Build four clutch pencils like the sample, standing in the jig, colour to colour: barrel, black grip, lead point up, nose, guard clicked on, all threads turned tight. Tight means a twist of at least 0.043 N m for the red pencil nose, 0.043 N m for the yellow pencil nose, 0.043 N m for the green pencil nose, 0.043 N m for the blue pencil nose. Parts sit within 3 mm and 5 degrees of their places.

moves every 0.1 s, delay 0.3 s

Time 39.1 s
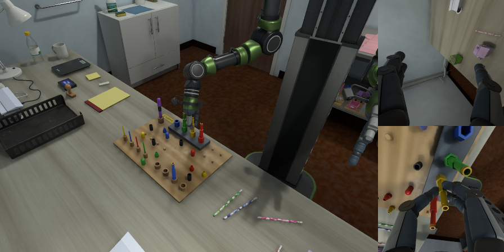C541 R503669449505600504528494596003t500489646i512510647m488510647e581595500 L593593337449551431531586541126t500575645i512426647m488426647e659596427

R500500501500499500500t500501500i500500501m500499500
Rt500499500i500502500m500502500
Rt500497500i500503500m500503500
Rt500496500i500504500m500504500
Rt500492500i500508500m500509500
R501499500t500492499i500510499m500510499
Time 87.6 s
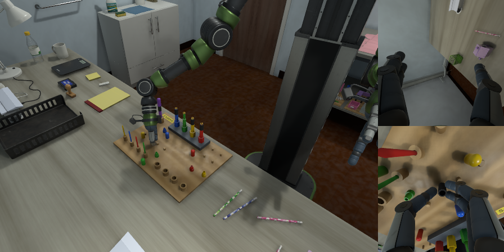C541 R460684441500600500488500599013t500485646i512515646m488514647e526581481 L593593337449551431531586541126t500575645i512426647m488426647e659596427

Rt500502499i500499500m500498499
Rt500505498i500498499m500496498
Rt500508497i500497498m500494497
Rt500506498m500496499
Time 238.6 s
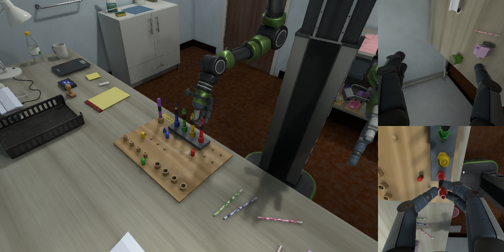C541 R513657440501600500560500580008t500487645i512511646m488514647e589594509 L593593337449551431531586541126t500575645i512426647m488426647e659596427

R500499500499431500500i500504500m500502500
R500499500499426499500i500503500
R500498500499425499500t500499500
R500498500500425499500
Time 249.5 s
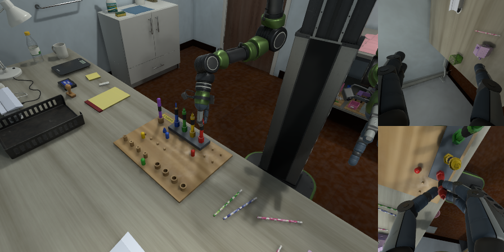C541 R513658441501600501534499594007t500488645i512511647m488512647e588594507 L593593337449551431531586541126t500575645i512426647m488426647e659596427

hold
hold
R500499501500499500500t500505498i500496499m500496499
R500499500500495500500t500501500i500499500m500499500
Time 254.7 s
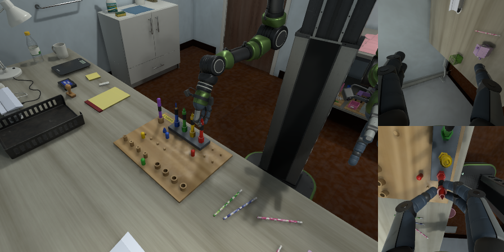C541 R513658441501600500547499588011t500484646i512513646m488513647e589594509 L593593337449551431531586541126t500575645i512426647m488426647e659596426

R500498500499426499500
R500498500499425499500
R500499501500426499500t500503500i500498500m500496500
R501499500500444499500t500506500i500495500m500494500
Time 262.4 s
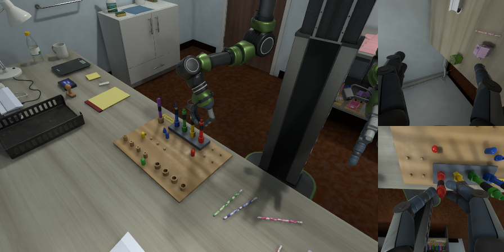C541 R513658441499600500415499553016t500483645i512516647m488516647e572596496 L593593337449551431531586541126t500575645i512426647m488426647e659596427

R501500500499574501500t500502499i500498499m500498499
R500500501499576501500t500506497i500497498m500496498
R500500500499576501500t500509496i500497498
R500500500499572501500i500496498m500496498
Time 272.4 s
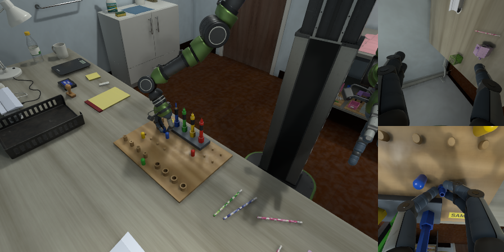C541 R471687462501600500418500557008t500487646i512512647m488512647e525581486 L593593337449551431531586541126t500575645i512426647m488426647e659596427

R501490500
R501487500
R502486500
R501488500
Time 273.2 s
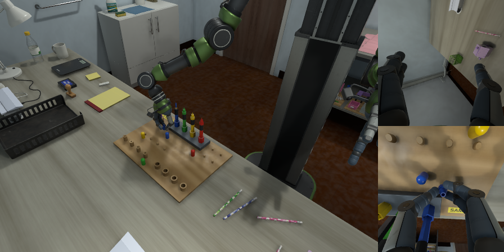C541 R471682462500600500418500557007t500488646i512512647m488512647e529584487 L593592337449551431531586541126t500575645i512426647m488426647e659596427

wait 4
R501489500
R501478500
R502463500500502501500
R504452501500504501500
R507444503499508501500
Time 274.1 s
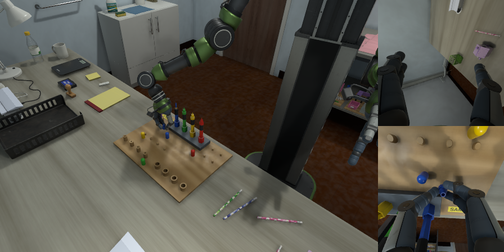C541 R471681462501600500418500557007t500488646i512512647m488512647e530585488 L593592337449551431531586541126t500575645i512426647m488426647e659596427

R510440504499512502500
R516441506499519502500
R520444507500525503500
R523455509500528501500
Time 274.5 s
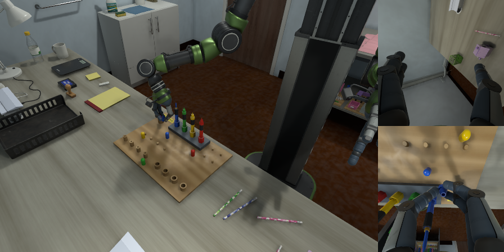C541 R471667462499600500420500560007t500488646i512512647m488512647e539589490 L593592337449551431531586541126t500575645i512426647m488426647e659596427

R523468509501527499500
R523483509501527499500
R521495508501526499500
R518506506501521500500
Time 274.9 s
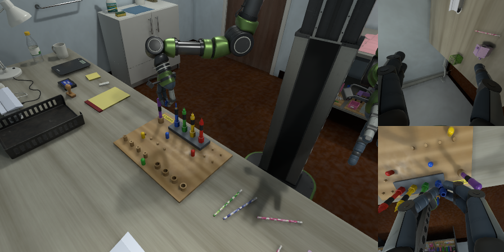C541 R477648464496600500438498578007t500488646i512512647m488512647e553593493 L593592337449551431531586541126t500575645i512426647m488426647e659596427

R512511504500515500500
R507510502500508501500
hold
Ri500494497
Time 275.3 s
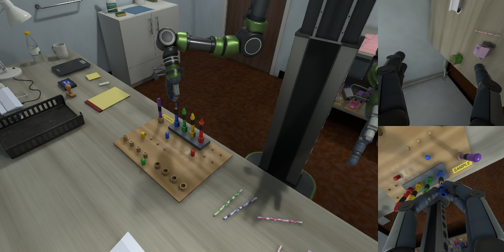C541 R484645467498600502464498593007t500488646i512512647m488512647e564595495 L593593337449551431531586541126t500575645i512426647m488426647e659596427

hold
hold
R501500501501500500500
R501501500501500499500
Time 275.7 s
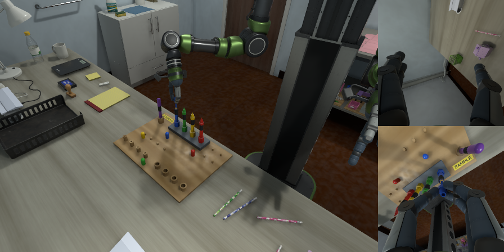C541 R485647467497600502471497596006t500488646i512512647m488512647e567595496 L593593337449551431531586541126t500575645i512426647m488426647e659596427

R501502500502500499500
R500504500
R500506501
R501507501
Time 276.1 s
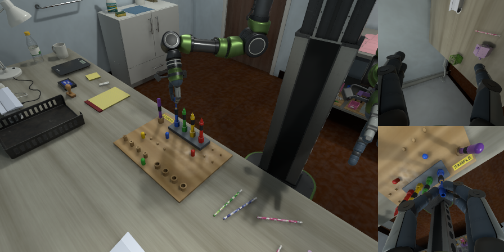C541 R485647467498600503471497596006t500488646i512512646m488512647e567595496 L593592337449551431531586541126t500575645i512426647m488426647e659596427

R501506501
R501506500
R501506500
R501507500
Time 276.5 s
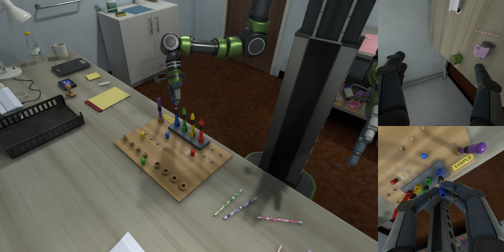C541 R485649467499600504471496596006t500488646i512512646m488512647e566595496 L593593337449551431531586541126t500575645i512426647m488426647e659596427

R501507500
R501507501
R501506501
R501506501
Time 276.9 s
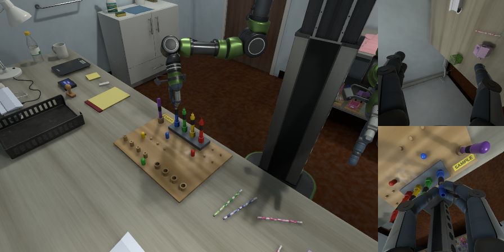C541 R485652467498600504471496596006t500488646i512512646m488512647e566595496 L593592337449551431531586541126t500575645i512426647m488426647e659596427

R501506500
R501507500
R501505500
R501503501
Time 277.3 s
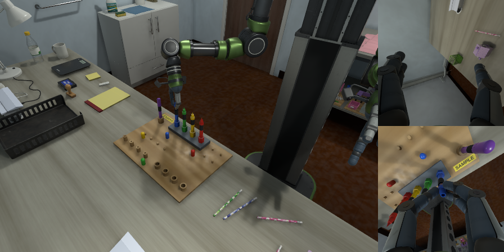C541 R485654467498600504471496596006t500488646i512512646m488512647e566595496 L593593337449551431531586541126t500575645i512426647m488426647e659596427

hold
hold
R500500500500519500500
R499501500500539500500
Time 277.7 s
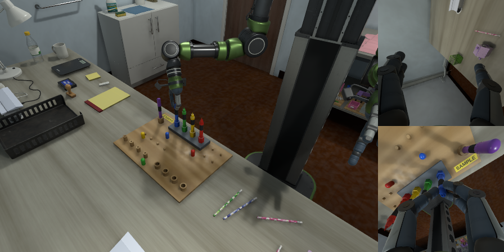C541 R485656467498600504471496596006t500488646i512512646m488512647e566595496 L593592337449551431531586541126t500575645i512426647m488426647e659596427

R499501500500555500500
R500500501500559501500
R500500501500560501500
R499500501500560501500
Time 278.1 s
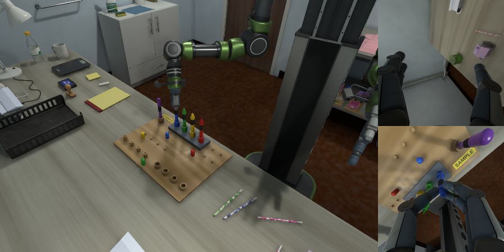C541 R485656467500600505496495600006t500488646i512512646m488512647e568596496 L593593337449551431531586541126t500575645i512426647m488426647e659596427

R499501501500561501500
R499501501500557501500
R499500501500541502500
hold
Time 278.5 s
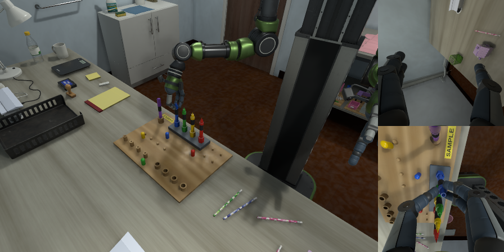C541 R485656468503600504562495578006t500488646i512512646m488512647e577596497 L593593337449551431531586541126t500575645i512426647m488426647e659596427

hold
hold
hold
R502501501499499502500t500505498i500496499m500496499
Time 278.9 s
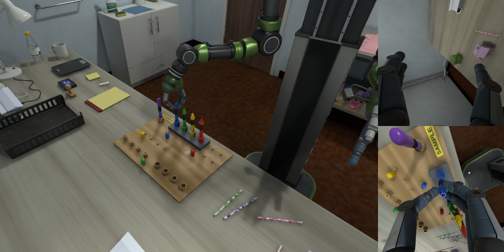C541 R484656468504600502590496544006t500488646i512512646m488512647e580596499 L593593337449551431531586541126t500575645i512426647m488426647e659596427

R503501501498496503500t500502500i500499500m500499500
R504502501497480503500t500499500i500501500m500501500
R503502501498462501500t500498500i500502500m500502500
R502502501499446500500t500497500i500503500m500504500
R500500500499436500500t500496500i500504500m500505500
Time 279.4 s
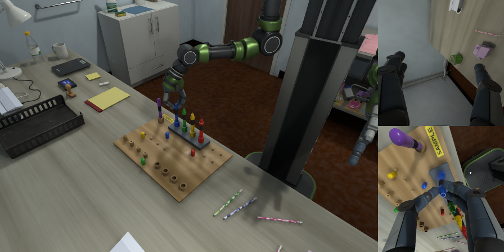C541 R484656468502600501589498545007t500488646i512512646m488512647e582595499 L593593337449551431531586541126t500575645i512426647m488426647e659596427

R499499500499430500500t500494500i500505500m500505500
R500499500498426500500i500503500m500503500
R500499501498425499500t500498499i500501500m500501500
R501499501499425499500
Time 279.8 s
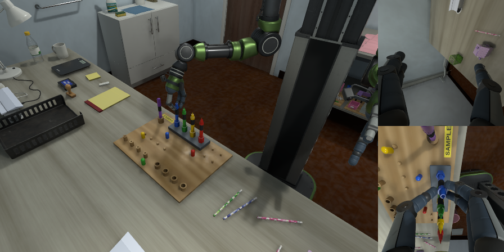C541 R485657468501600501554499584014t500485646i512515646m488516647e579596498 L593593337449551431531586541126t500575645i512426647m488426647e659596426

R501499501499436499500t500506500i500496500m500495500
R501499500499458499500t500504500
R501499500500491499500t500504500i500496500m500495500
R500500500501528500500t500505500i500496500m500494500
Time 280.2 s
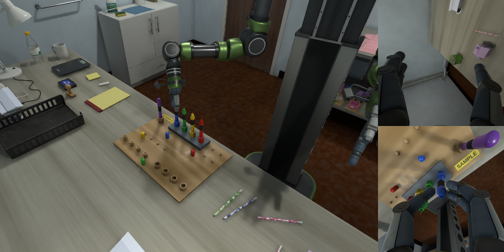C541 R485657468500600500471500596020t500481645i512518646m488518647e565595496 L593592337449551431531586541126t500575645i512426647m488426647e659596427

R501500501501556500500t500505500i500496500m500494500
R501500501500571500500t500499500i500496500m500497500
R501500501500576501500t500502499i500499500m500497499
R501500500500577501500t500506498i500498499m500495498
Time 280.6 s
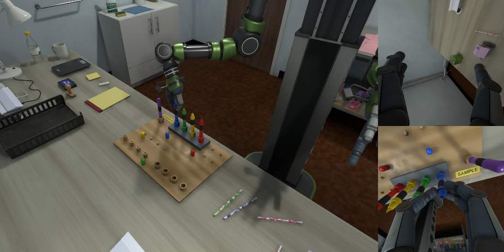C541 R485657468500600500448500586011t500486645i512514646m488513647e561595495 L592593337449551431531586541126t500575645i512426647m488426647e659596427

R500500500500574502500t500510496i500497498m500494497
R500500499500568502500
R500499500500561502500t500507498i500496499
R500499500500543502500t500502500i500498500m500498500
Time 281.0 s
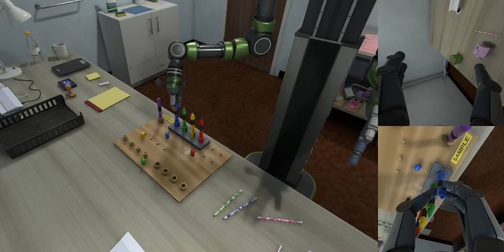C541 R485658468502600501531499595008t500486646i512512647m488511647e574596497 L593592337449551431531586541126t500575645i512426647m488426647e659596427

R500498500500522502500t500499500i500500501m500500501
R501499500500492501500t500497500i500502500m500502500
R501499500500466500500t500496500i500503500m500503500
R501500501500447500500t500496500i500504499m500504499
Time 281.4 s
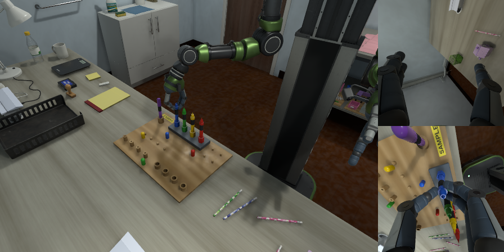C541 R485657468501600500586499550007t500487646i512512647m488512647e582595499 L593593337449551431531586541126t500575645i512426647m488426647e659596427

R500499501499436500500t500496500i500505500m500506500
R500499500499430500500i500503500m500504499
R499498500498426500500
R500498500499425499500
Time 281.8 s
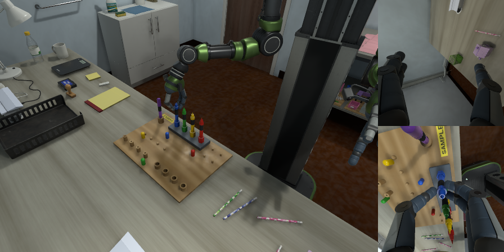C541 R485658468501600501571499570014t500483646i512515647m488515647e581595498 L593593337449551431531586541126t500575645i512426647m488426647e659596427

R500498501499424499500
R501498501499433499500t500505500i500495500m500495500
R501499500499455499500
R501499500500487499500t500505500i500495500
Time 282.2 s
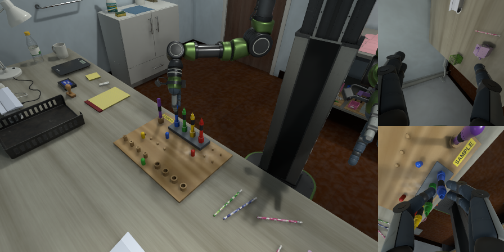C541 R485658468500600501495499600020t500481646i512518647m488518646e569596496 L593593337449551431531586541126t500575645i512426647m488426647e659596427

R501500500501525499500t500505500i500495500m500495500
R501500501501554500500t500501500i500495500m500495500
R502500501500570500500i500495500m500500499
R502500501500575501500t500504498i500499499m500498499
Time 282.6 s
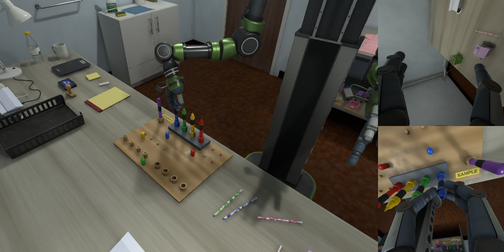C541 R485657468500600500440500580012t500485646i512513647m488514647e559595495 L592593337449551431531586541126t500575645i512426647m488426647e659596427

R501500500500577501500t500508497i500498499m500497499
R500500500500575501500t500510496i500497498m500495498
R500499500500569502500t500508497i500496498m500494498
R500499500500563502500t500506498m500495498
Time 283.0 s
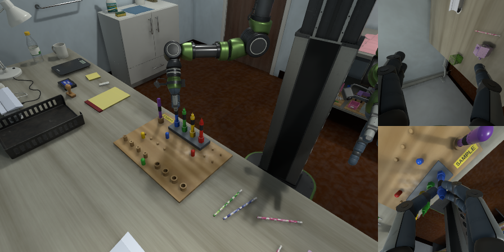C541 R485658468501600501506499600009t500485646i512510647m488513646e570596496 L593592337449551431531586541126t500575645i512426647m488426647e659596427

R500499500500546503500t500502499i500498499m500498499
R500498500500525502500t500499500i500500501m500501500
R500499500500494501500t500498500i500502500m500502500
R501499500500468500500t500497500i500503500m500503500
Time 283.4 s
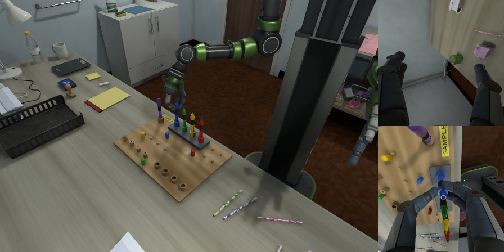C541 R485658468502600500578498563007t500488645i512511646m488513646e581595498 L593593337449551431531586541126t500575645i512426647m488426647e659596427

R501499501500449500500t500496500i500504500m500504500
R501499501499437500500t500496500i500506500m500504500
R500499500499430500500i500504500m500502500
R499499500499426500500t500498500
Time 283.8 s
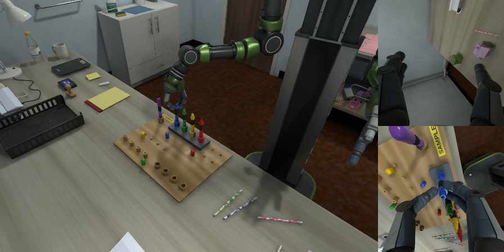C541 R485658468501600500582499557011t500485645i512513647m488515647e582595499 L593593337449551431531586541126t500575645i512426647m488426647e659596427

R499498500499425500500
R500498501499425499500
R501498501499432499500t500505500i500495500m500495500
R501499501499453498500t500505500
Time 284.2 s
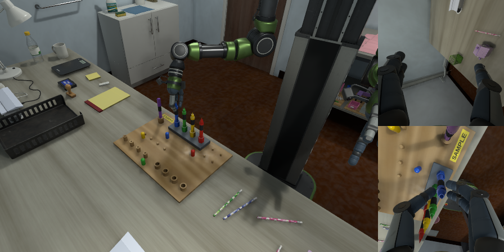C541 R485658468500600501519499598019t500482645i512518647m488518647e573596497 L593592337449551431531586541126t500575645i512426647m488426647e659596427

R501499500500483499500i500495500m500495500
R501500500500521499500t500505500i500494500m500495500
R501500501501551500500t500502500i500495500m500495500
R501500501501569500500t500499500i500494500m500499500
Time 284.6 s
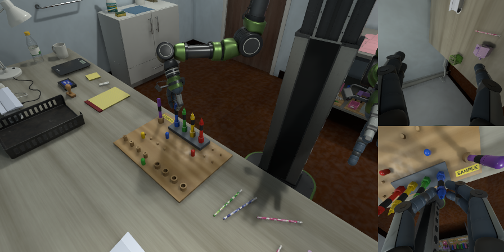C541 R485657468500600500444500583014t500484645i512515647m488515647e560595495 L592593337449551431531586541126t500575645i512426647m488426647e659596427

R502500501500575501500t500503499i500498499m500497499
R501500500500577501500t500507497i500497498m500496498
R501500500500575502500t500510497m500494498
R500499500500570502500i500496498m500495498
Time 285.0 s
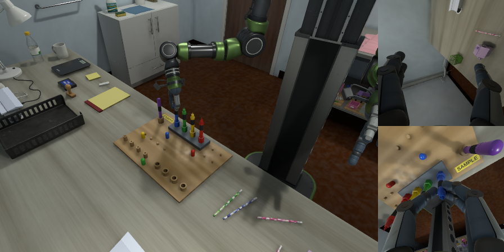C541 R485658468501600501481499598009t500485646i512510647m488513647e566595496 L593592337449551431531586541126t500575645i512426647m488426647e659596427

R500499500500564502500m500494498
R499499500500548502500i500494498
R499499500500528502500
R500499500
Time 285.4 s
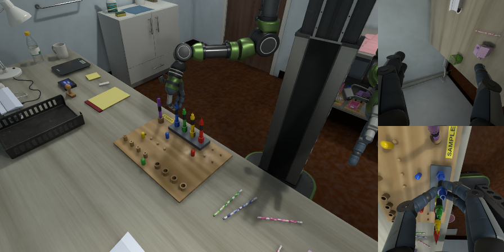C541 R485658468502600500564499577007t500487645i512510647m488512647e579596498 L593593337449551431531586541126t500575645i512426647m488426647e659596427

R501499500500503501500
hold
hold
hold
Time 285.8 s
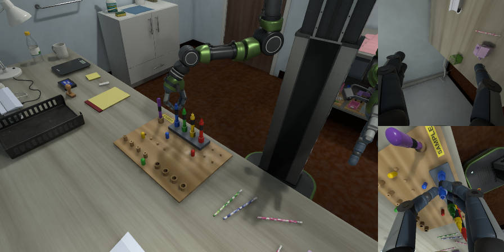C541 R484658468500600500590500544007t500487645i512510647m488512647e583595499 L593593337449551431531586541126t500575645i512426647m488426647e659596427

hold
hold
R501500501
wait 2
R501499501t500505498i500496498m500495498
R501498501500495500500t500501500i500499500m500499500
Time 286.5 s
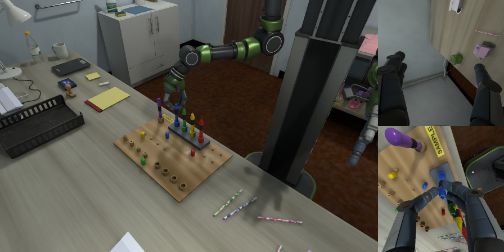C541 R485658468500600500590500543007t500487645i512510647m488512647e583595499 L593593337449551431531586541126t500575645i512426647m488426647e659596427

R501498501500479500500t500499500i500501500m500501500
R501498500500461500500t500498500i500502500m500503500
R501499500500445500500t500497500i500504500m500504500
R501499500500434500500t500496500i500505500m500505500
R500499500499428500500t500495500i500506500
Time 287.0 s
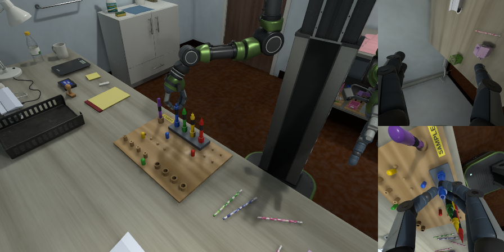C541 R485657468500600500584500554009t500486646i512511647m488514647e583595499 L593593337449551431531586541126t500575645i512426647m488426647e659596427

R500499500499425499500t500497500i500504500
R500498501499425499500
R500498501499425499500
R501498501499438499500t500506500i500494500m500493500
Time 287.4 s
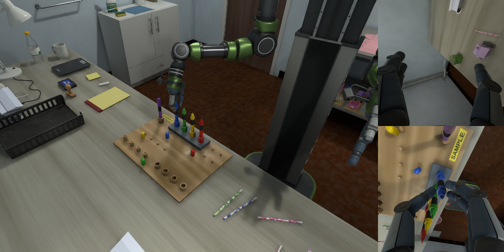C541 R485657468500600501524499597019t500481646i512517647m488518647e576596497 L593593337449551431531586541126t500575645i512426647m488426647e659596427

R501499500499460499500
R501499500500495499500t500506499m500493499
R501500501501531500500t500506499i500494499m500493499
R501500501501558500500t500501499i500494499m500498499
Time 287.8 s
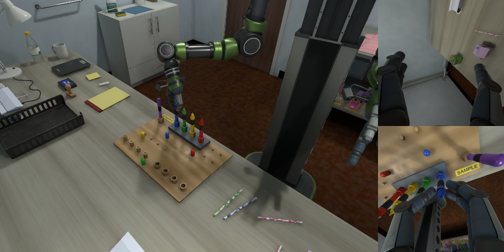C541 R485657468500600500446500584015t500483646i512516647m488516647e562595495 L592593337449551431531586541126t500575645i512426647m488426647e659596427

R501500501500572500500i500499499m500498499
R501499500500576501500t500504498i500498499m500496498
R501499500500577501500t500509497i500497499m500494498
R501499500500574502500i500496499m500494498
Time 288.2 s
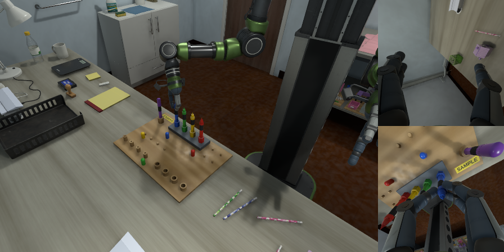C541 R485657468500600501477499597008t500486646i512510647m488512647e564595496 L593592337449551431531586541126t500575645i512426647m488426647e659596427

R500500500500568502500i500495498
R500499500500560503500t500505498i500496498m500495498
R499499500500541502500t500502499i500498499m500498499
R500498500500519502500t500499500i500501500m500501500
